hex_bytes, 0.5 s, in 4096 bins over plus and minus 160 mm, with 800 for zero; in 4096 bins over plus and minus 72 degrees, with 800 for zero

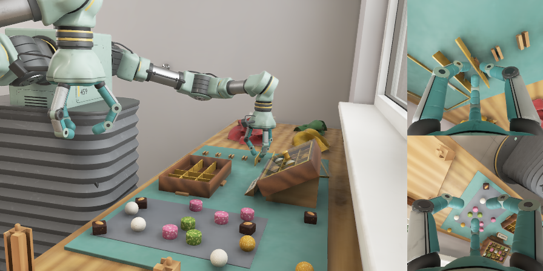R -216 154 646, 1 100 1, 23 -1 97, 44, tips 0 -30 132, 26 15 132, -26 15 132. L 211 342 1267, 0 100 0, -95 0 32, 21, tips 0 18 147, 16 -9 147, -16 -9 147. Base. Camera 384, 1 22 97, 100 -4 0

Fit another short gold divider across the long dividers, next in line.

800800800800800800B038008008008008008008008008008097FC829800800800F7380078C8017A283580285E835802800800800
